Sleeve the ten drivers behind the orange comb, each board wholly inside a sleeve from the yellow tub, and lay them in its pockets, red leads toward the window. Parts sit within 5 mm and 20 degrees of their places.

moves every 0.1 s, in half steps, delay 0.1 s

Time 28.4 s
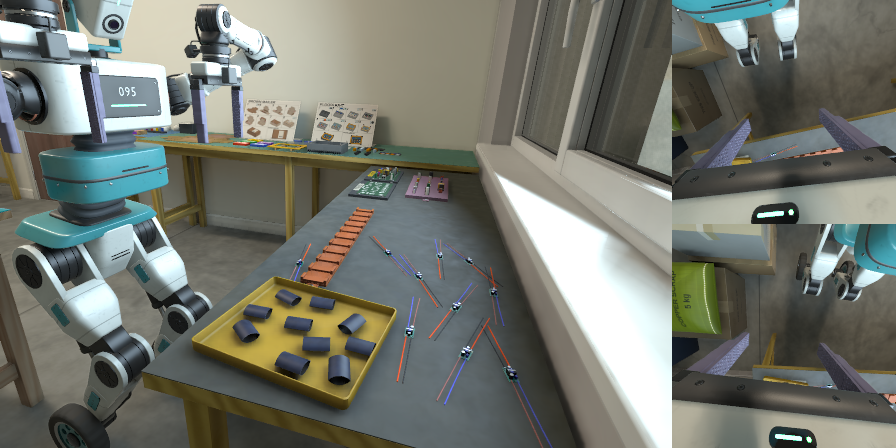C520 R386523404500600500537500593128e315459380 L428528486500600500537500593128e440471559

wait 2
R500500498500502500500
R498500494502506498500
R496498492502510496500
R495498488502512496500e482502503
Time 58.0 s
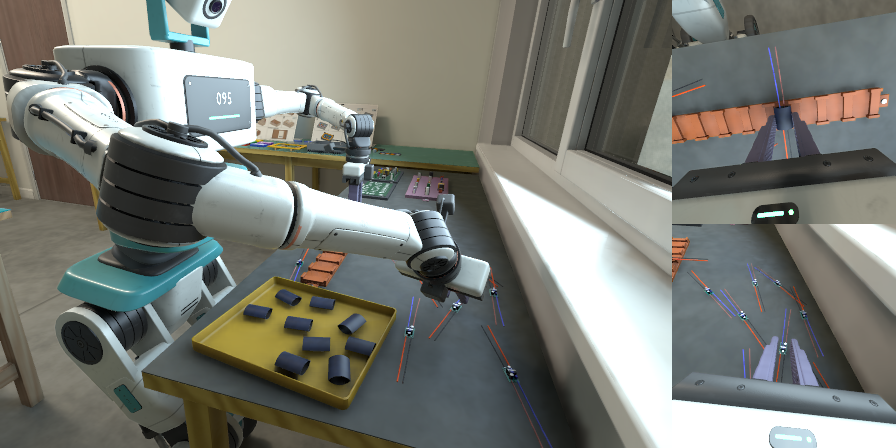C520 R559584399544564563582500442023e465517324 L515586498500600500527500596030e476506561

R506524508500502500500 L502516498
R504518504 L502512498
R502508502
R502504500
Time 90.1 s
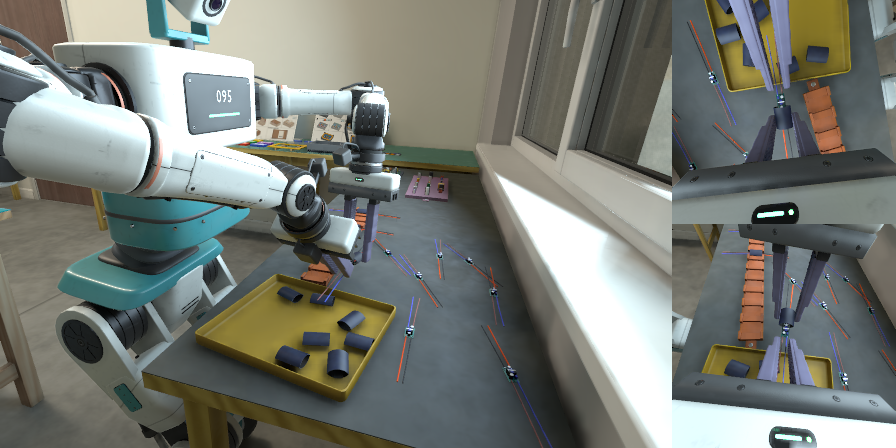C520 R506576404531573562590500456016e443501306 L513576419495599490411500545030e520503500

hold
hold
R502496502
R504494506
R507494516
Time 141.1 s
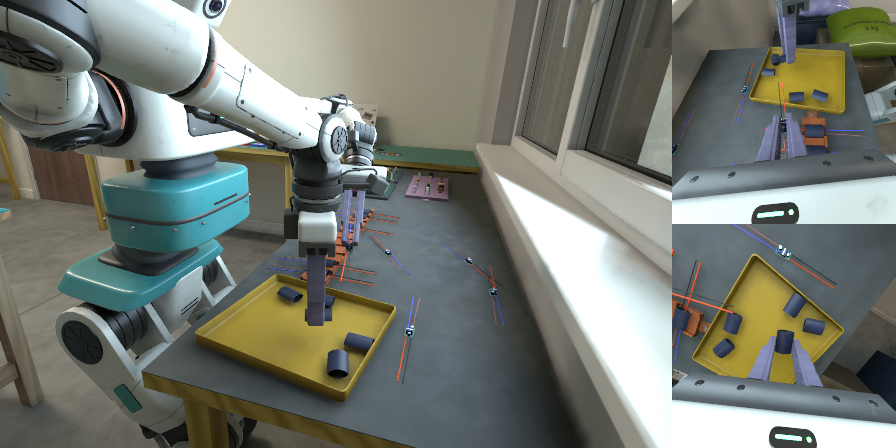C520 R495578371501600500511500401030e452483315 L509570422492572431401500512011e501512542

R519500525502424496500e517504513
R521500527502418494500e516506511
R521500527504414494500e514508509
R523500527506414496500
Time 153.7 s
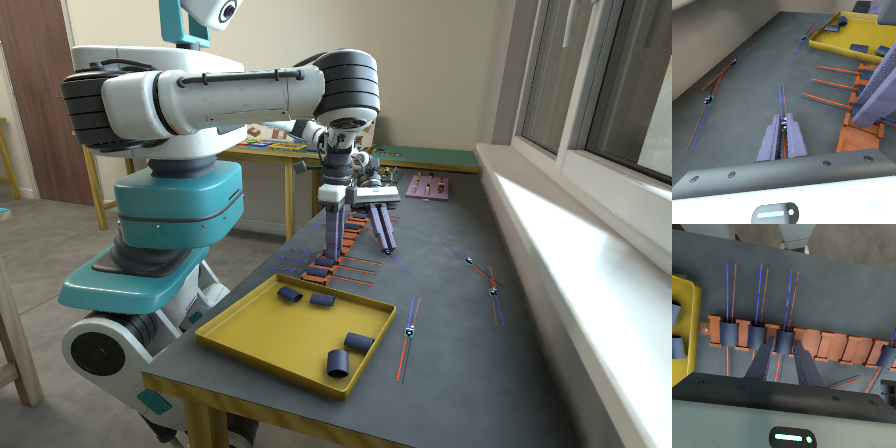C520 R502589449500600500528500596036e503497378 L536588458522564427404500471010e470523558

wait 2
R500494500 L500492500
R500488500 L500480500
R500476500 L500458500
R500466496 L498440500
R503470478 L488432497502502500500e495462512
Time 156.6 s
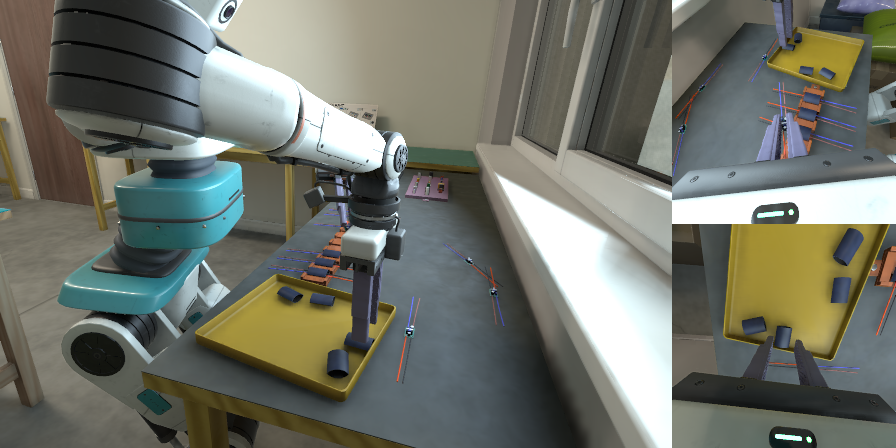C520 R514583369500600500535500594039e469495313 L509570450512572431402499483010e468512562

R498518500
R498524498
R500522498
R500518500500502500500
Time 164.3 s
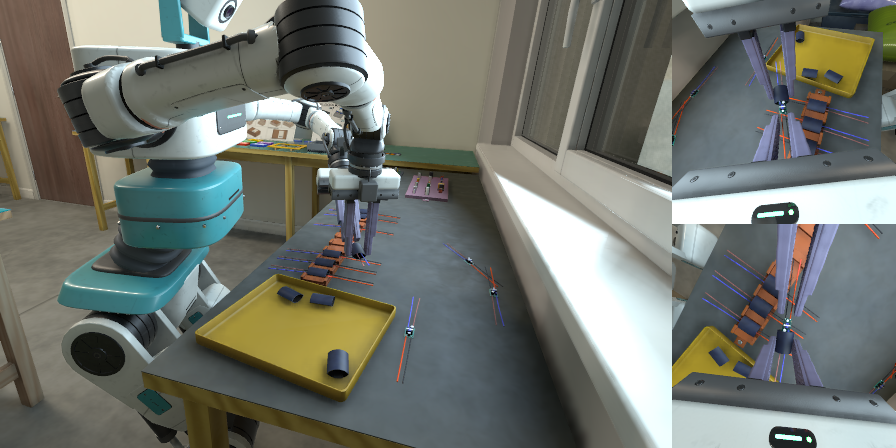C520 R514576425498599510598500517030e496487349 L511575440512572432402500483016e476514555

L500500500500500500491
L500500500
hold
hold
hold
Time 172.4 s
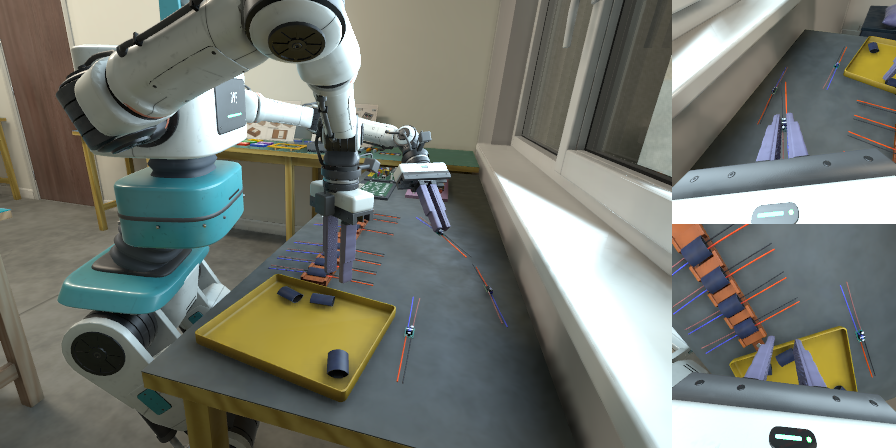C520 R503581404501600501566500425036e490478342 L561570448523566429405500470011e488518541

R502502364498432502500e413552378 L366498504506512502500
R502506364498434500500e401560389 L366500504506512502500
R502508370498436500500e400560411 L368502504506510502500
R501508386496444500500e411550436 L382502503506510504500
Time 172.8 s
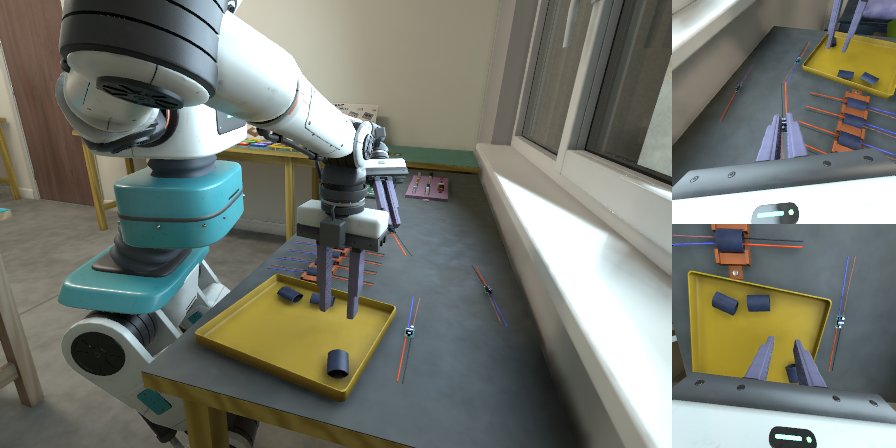C520 R504582375500600502594500466036e471488315 L531570449517569430403501477011e477513555

R502508406496456500500 L400500501504508504500
R505506434498470500500 L426502503504506502500
R502502460498480500500 L450502502
R501502480498490500500 L474502501502504502500
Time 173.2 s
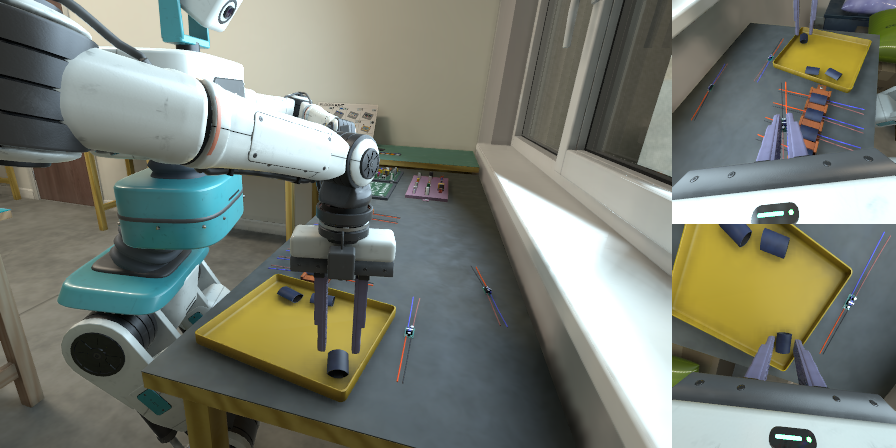C520 R504583357500600501600500496036e454497304 L512570449513572432402501481011e469511561

R502500492 L490500500
R502500498
L500500500
R500500500
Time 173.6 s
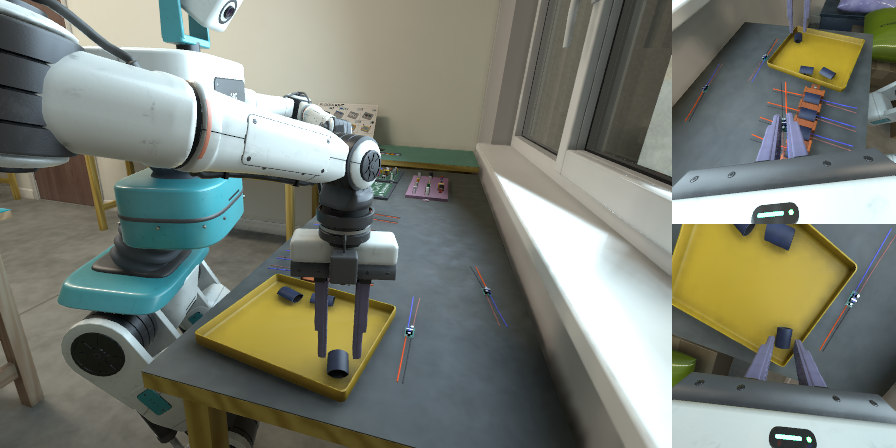C520 R504583356500600501600500498036e452498304 L509570449512572432402500483011e468511562

hold
hold
R500504502
R498508502
R496518504
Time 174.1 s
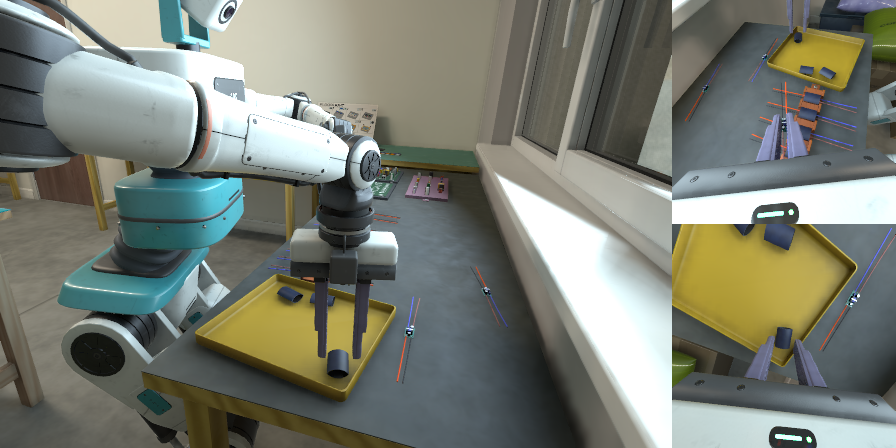C520 R504584356500600500600500498036e453498304 L510570450512572432402500483011e468511562

R496526504
R498524504
R500516502
R500510500
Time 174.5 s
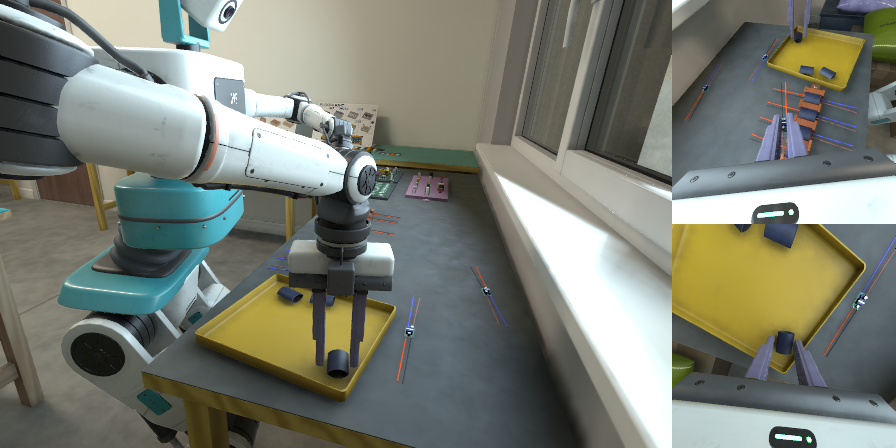C520 R503588357500600500600500498036e454499304 L510570450512572432402500483011e468511562

Re498510498
R500500500
hold
hold
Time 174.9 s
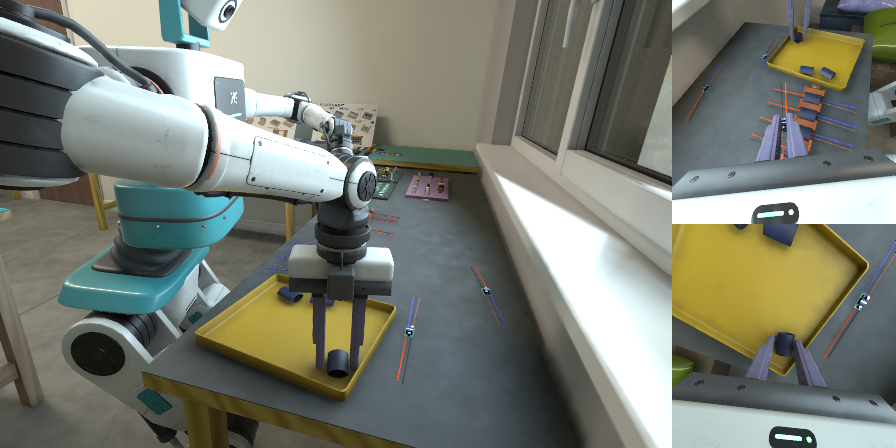C520 R503589357500600500600500498036e454500304 L510570450512572432402500483011e468511562

R500500500500500500492
hold
hold
hold
hold
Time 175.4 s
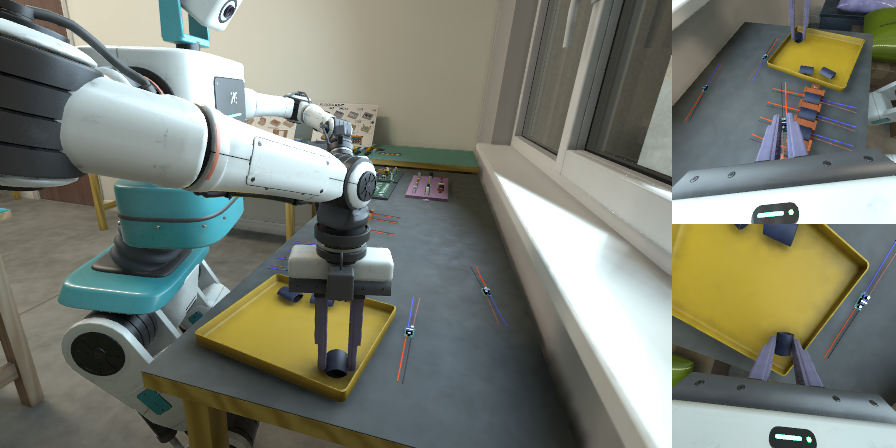C520 R503589357500600500600500498030e454500304 L510570450512572432402500483011e468511562

hold
R500500500500500500497
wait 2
R500492500
R500484500
R500468500 L500502500498500500500
R500456504
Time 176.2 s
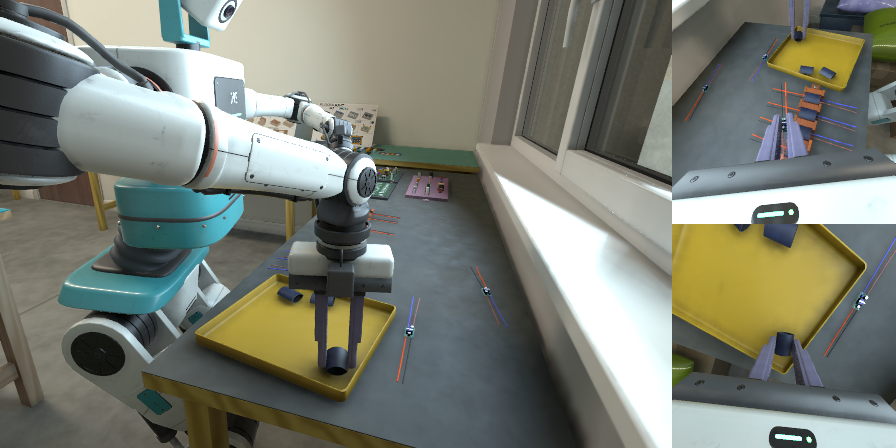C520 R503588357500600500600500498030e453500304 L510570450512572432402500483011e468511562

R503456516
R508464536502496500500
R517478569504492500500
R522492597504490502500
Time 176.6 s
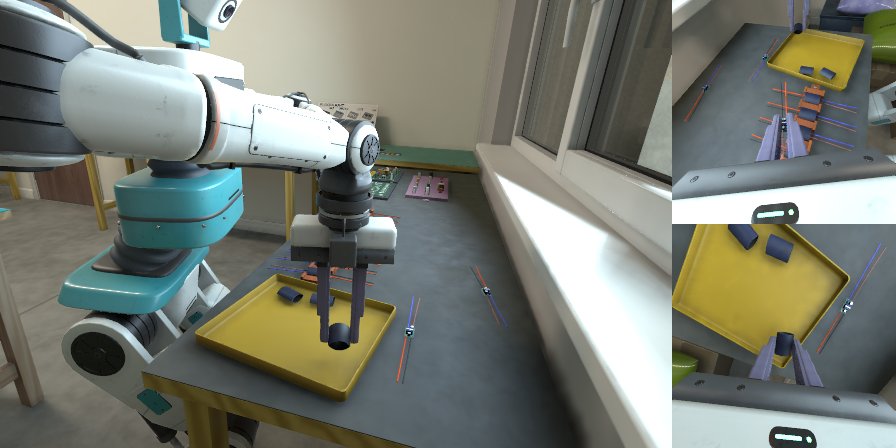C520 R504579361501600501600499499030e455497305 L510570450512572431402500483011e467511562

R527500619506488502500e599476563
R530500628508488500500e597478572
R528500629508488498500e590488580
R526500623508488500500e580494584
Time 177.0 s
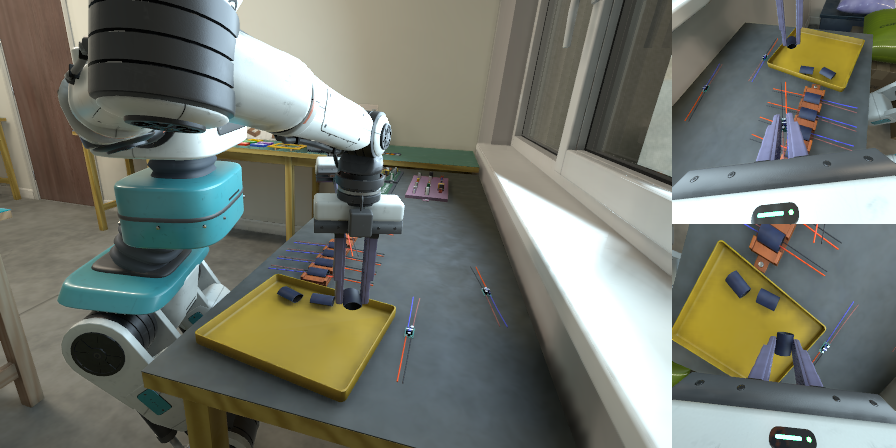C520 R510578385499600505600501508030e475492318 L510570450512572431402500483011e468511562

R525500605508490500500
R520500585506492498500
R513500557506494498500
R508500534
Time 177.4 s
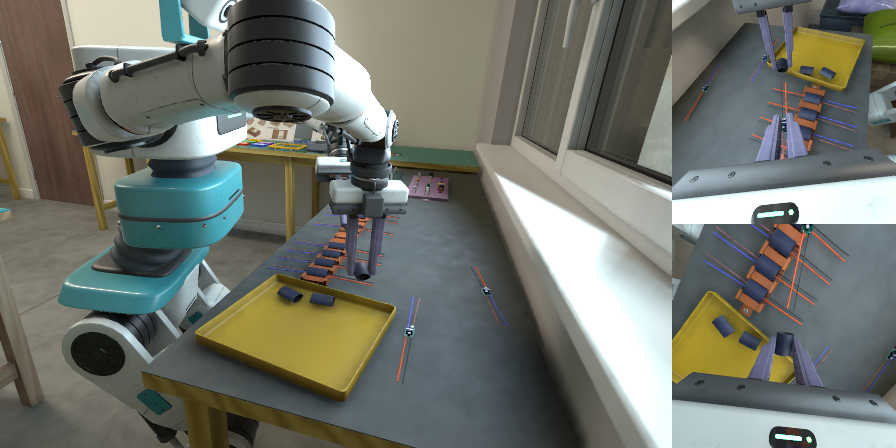C520 R515578408498600509599500516030e490492334 L510570450512572431402500483011e468511562

hold
R502500504
hold
R500500500
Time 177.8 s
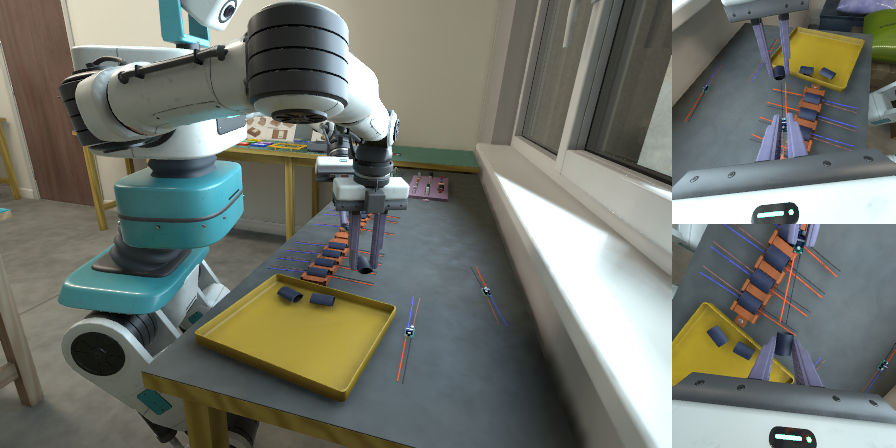C520 R516578413498599510599500517030e492492337 L510570450512572431402500483011e468511562

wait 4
L500500500500498500500
L502500500500496500500
L502500500500494500500
R500500502 L502502498498496500500
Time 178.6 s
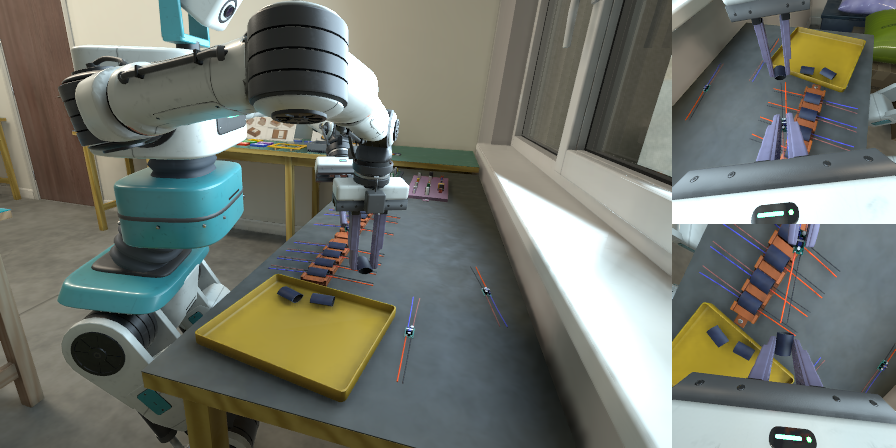C520 R516578413499599511599500517030e492492337 L510570450513572431402500481011e467511562

R498500508 L502502494498496498500
R497498518 L505502482
R495498530 L505502470
R494498538 L508504462
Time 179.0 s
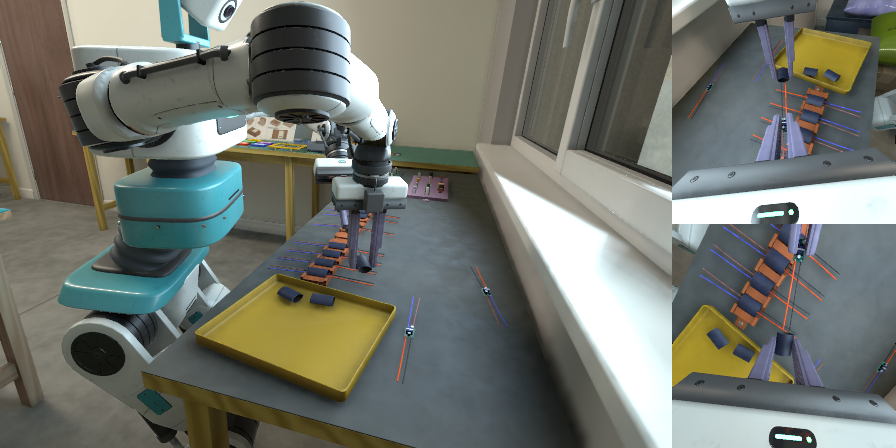C520 R515577415499599510599500517030e493492339 L510570448516571431402500478011e468512561

R494496542 L508506458
R492496540 L506508462e535502470
R493496532 L503508468
R497498522 L503506480
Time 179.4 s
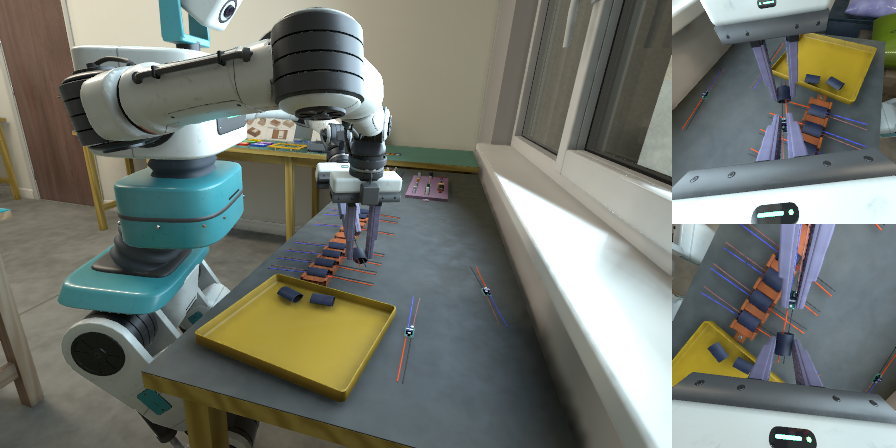C520 R514577423498599510599500517030e496492346 L512572439515571431402500479011e476513555

R499500512 L502504490
L500502496
hold
hold
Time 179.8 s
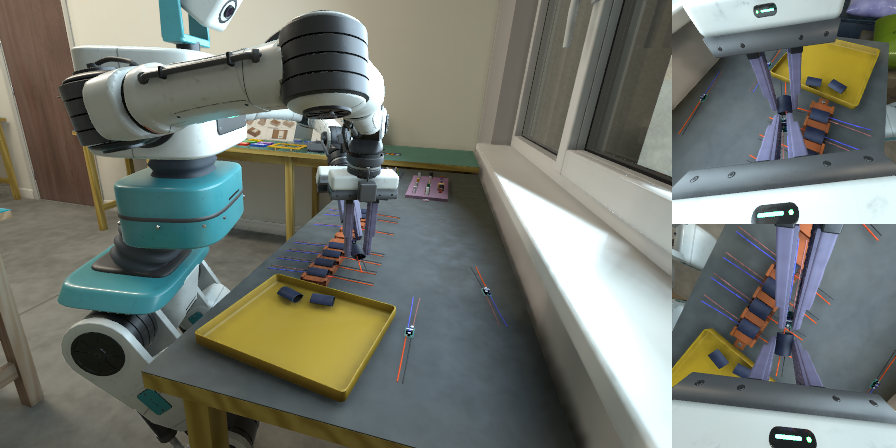C520 R513577427498599510599500517030e497492349 L512573436516571431402500478011e479513553

L500500500
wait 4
L500500494
L501500488
L503500484
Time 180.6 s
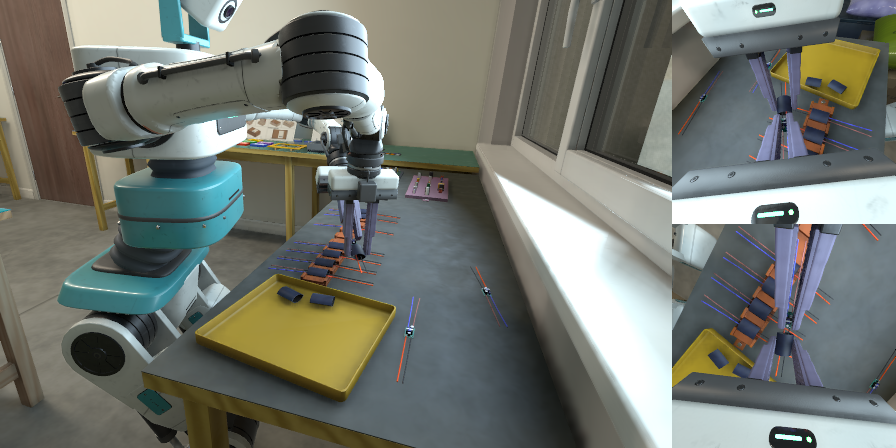C520 R513577426498599510599500517030e497492348 L512573436516571431402500478011e479513553

L503502484
L503502486
hold
L500500498
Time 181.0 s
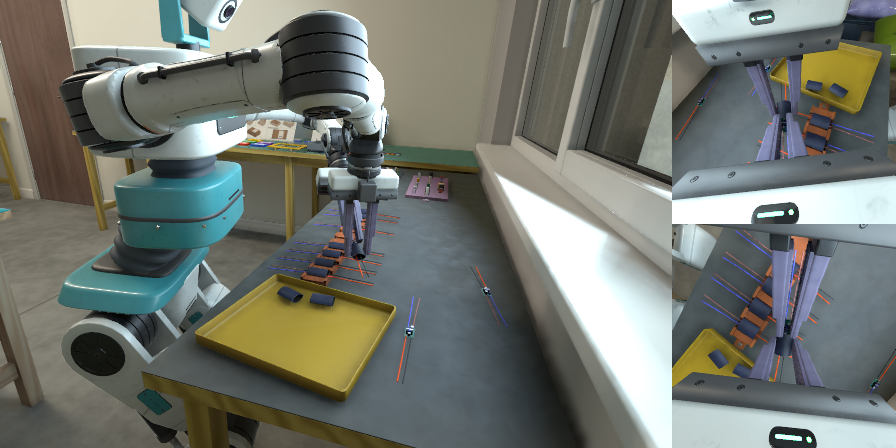C520 R513577426499599510599500517030e497492348 L513573432516571431402500478011e482514550

hold
hold
L500500500500500500505
hold
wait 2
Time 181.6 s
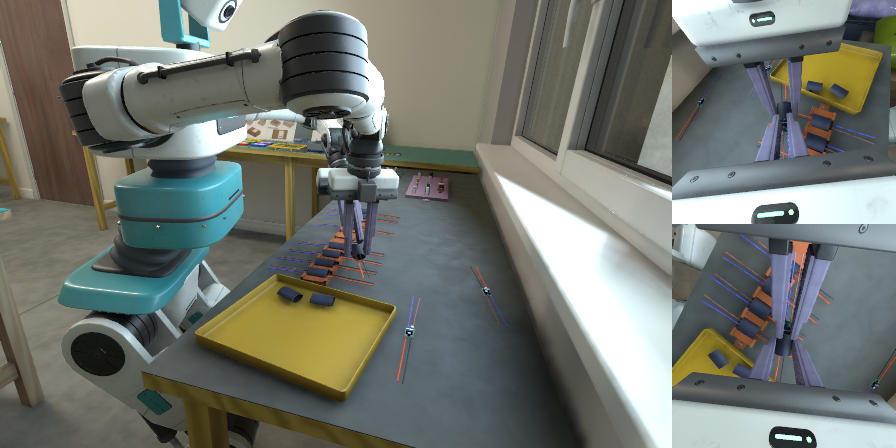C520 R513577426499599510599500517030e497492348 L513573432516571431402500478016e482514550

L500500504
L497500514
L495504528
L492512542
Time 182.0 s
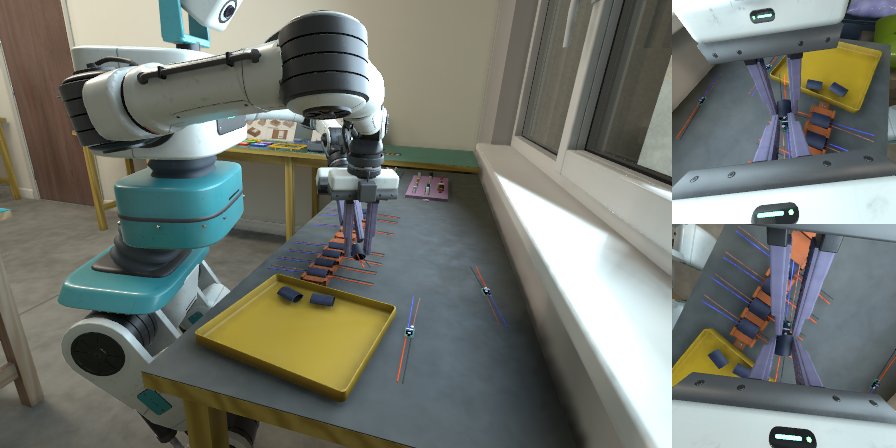C520 R513577426498599511599500517030e497492348 L512573434516571431402501478016e481514551

L492516540
L495514524
L500508510
hold
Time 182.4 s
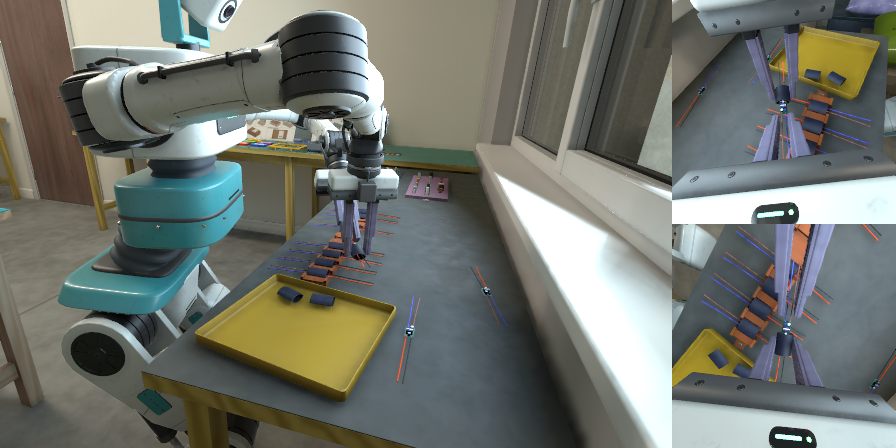C520 R513577426498599511599500517030e497492348 L511576441516571431402500478016e475515557

hold
L500500500500500502492
hold
hold
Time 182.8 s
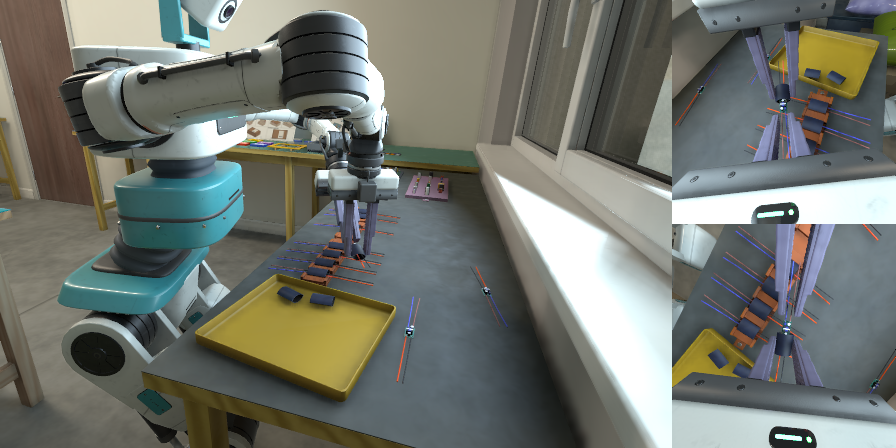C520 R513577426498599510599500517030e497492348 L511576441515571431402500478016e475515557

hold
hold
hold
L500500498
L500498496
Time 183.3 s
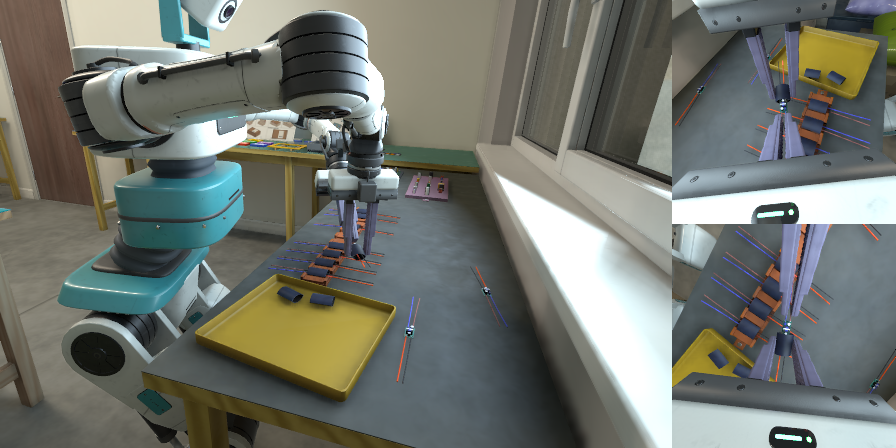C520 R513577426499599510599500517030e497492348 L511576441515571431402500478006e475515557

L502496492
L503494484
L503494476e523492479
L503496472e523494481
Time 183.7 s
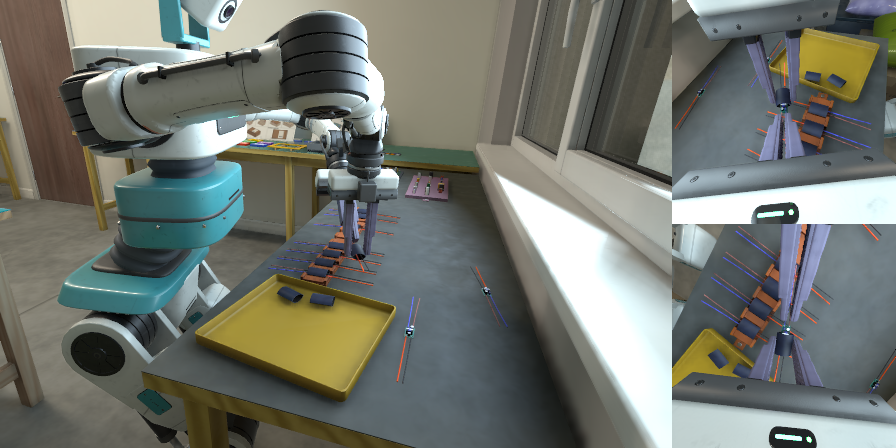C520 R513577426499599510599500517030e497492348 L512575438515571431402500478006e476515555

L505498476
L503500486
L502500492500500500511
hold
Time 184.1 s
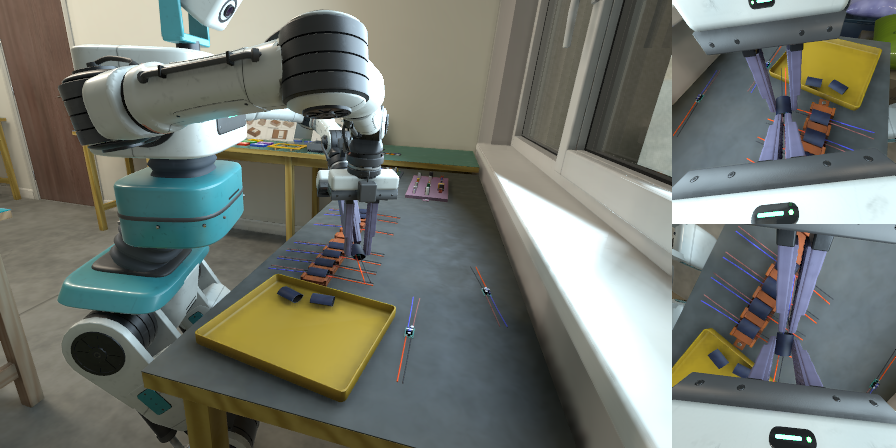C520 R514577426499599510599500517030e497492348 L512575434515571431402500478006e480514552

hold
hold
hold
hold
L498490508
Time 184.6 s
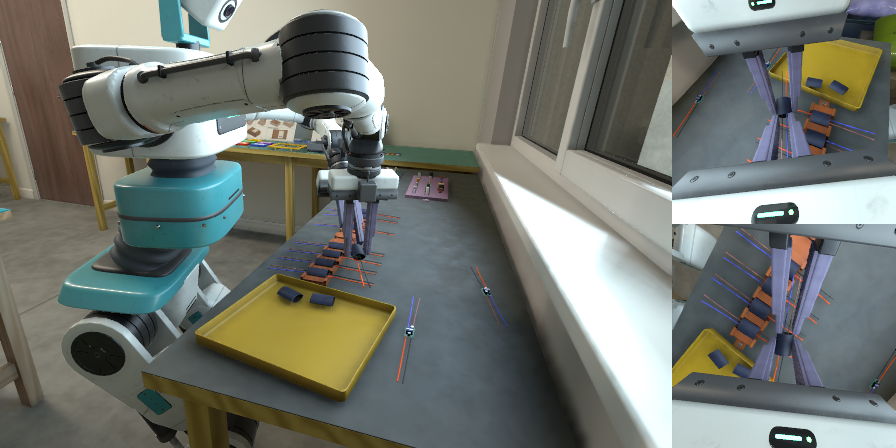C520 R513577426498599510599500517030e497492348 L512575434515571431402500478017e481514551

L495478516
L493468530
R500498502500498500500 L492464546
R500498508500494500500 L495476556504502500500
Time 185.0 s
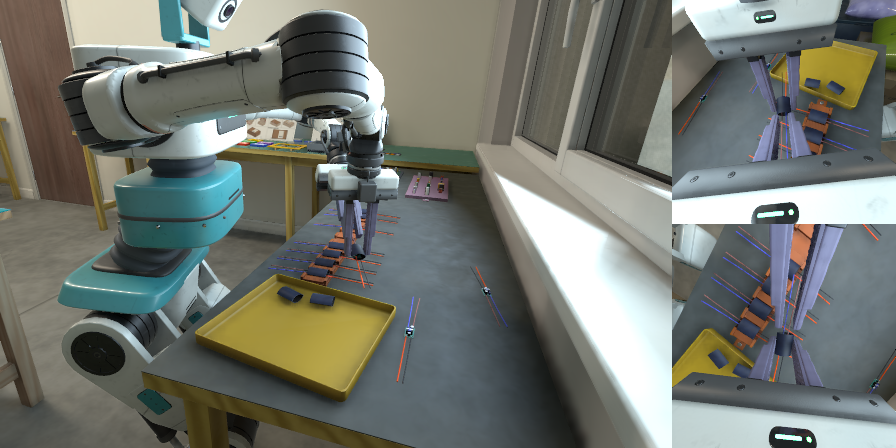C520 R514577426498599511599500517030e497492348 L512571437515571431402500478017e478512554

R497500518498488500500 L501490560508504500500
R494502544496472500500 L512500579518510503500
R491500574496452498500e522498581 L524502599526516505500
R487500600494432498500 L531500614532520505500
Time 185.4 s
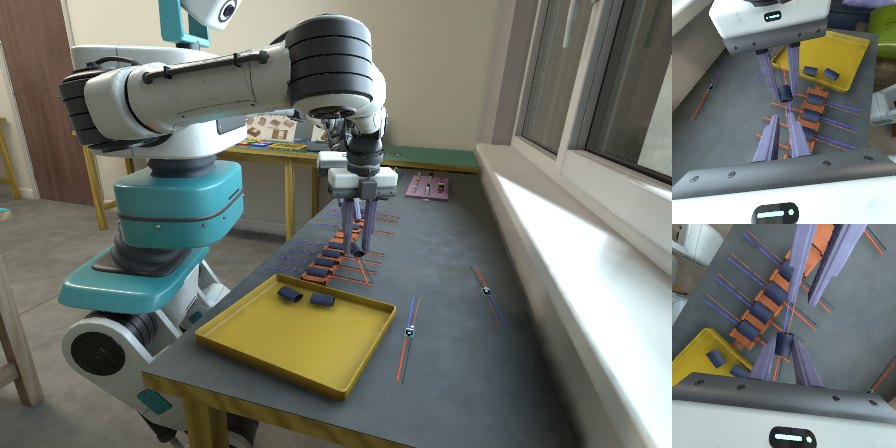C520 R513577431497600509596500528030e499492354 L512567452512576436402501482017e469509561

R487500616494422496500e511504571 L534500626536520504500e496474504
R484500621496420494500e506514630 L536500630538522502500e502472502
R487500618492422494500 L536500632540522502500
R487508600494432494500 L536504630540522500500
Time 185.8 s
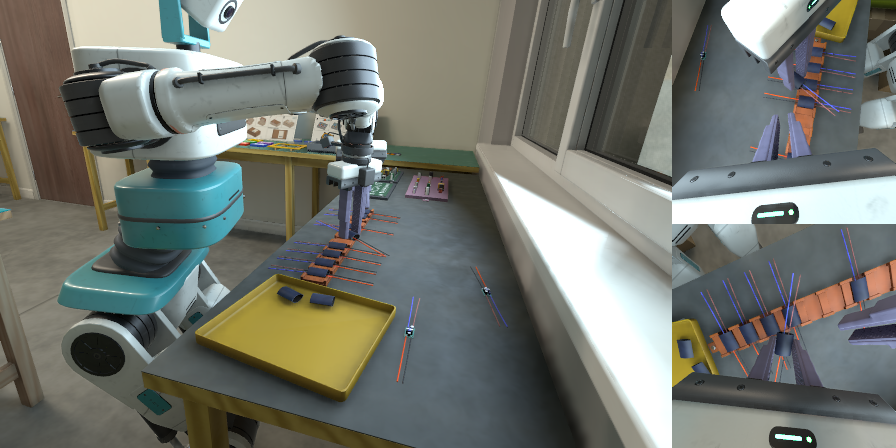C520 R510577455497600504567499575030e502494380 L519567478502590456400501497017e467504563

R491520576500448496500 L536508624536520498500
R496528550502466496500 L531518606532516497500
R499534530500480496500 L526530585528514497500
R499528514500490498500 L517540559520510497500
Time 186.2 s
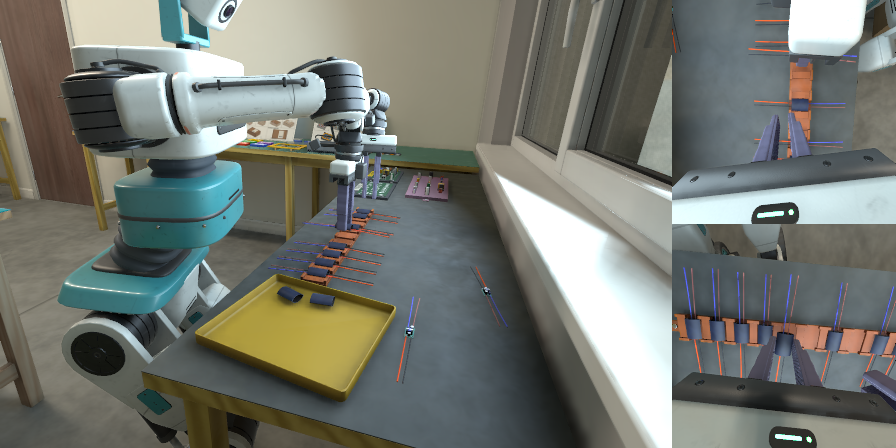C520 R508580472499600500532500595030e500498399 L526569504497598479401500512017e467502562

R500520504 L510542535512506497500
L505532516
L502520504
hold
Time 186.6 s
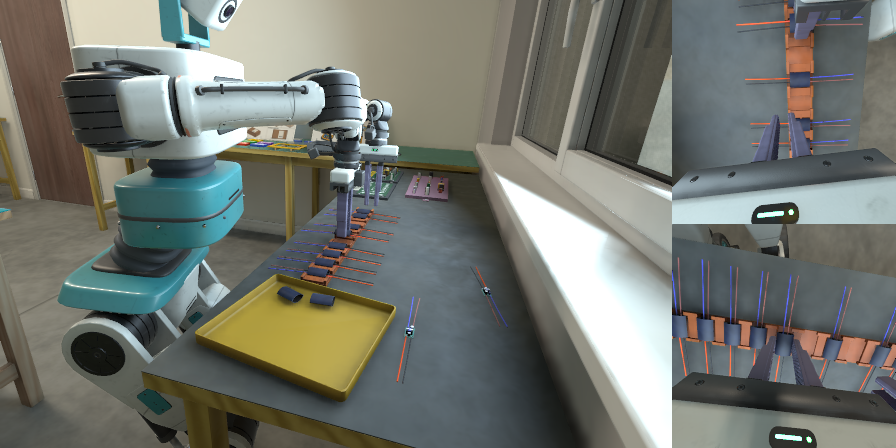C520 R507585474500600500527500596030e499501402 L529577513498599489402500518017e468504562

L500502500
hold
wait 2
R500504498
R500506498
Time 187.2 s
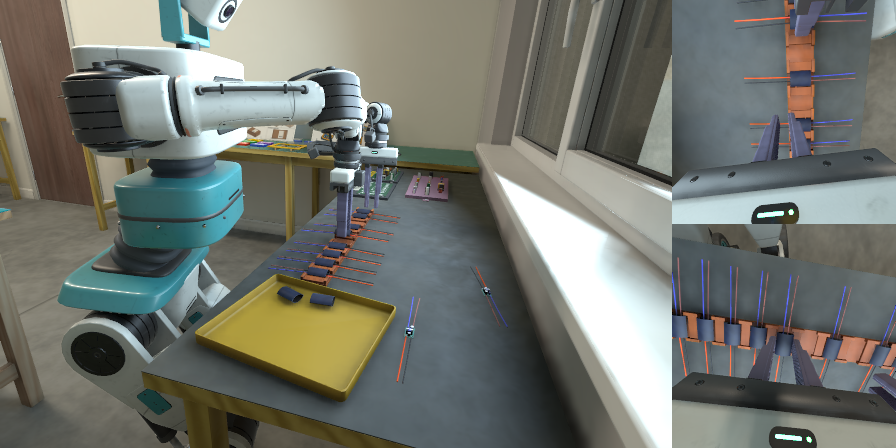C520 R508585474500600500527500596030e499501401 L529578513498599490402500518017e468504562

R502512498
R502516498
R500516498
R500512500
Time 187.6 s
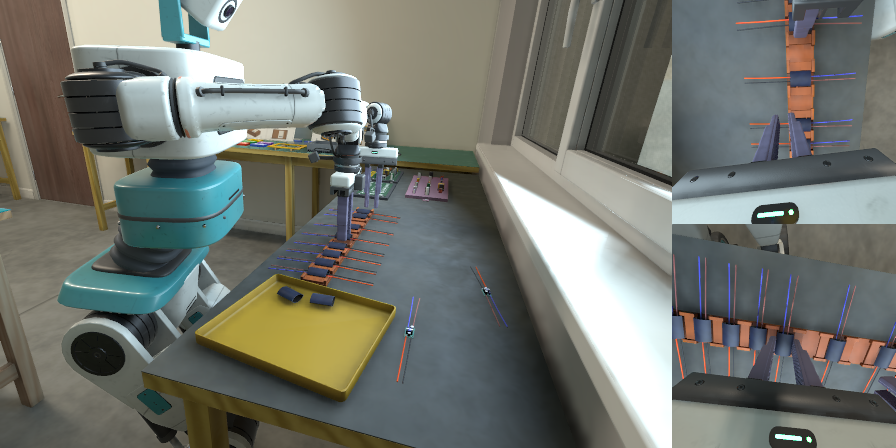C520 R508587474500600500527500596030e499502401 L529578513498599490402500518017e468504562

R500506500
R500502500500502500506
hold
R500500500500500500500
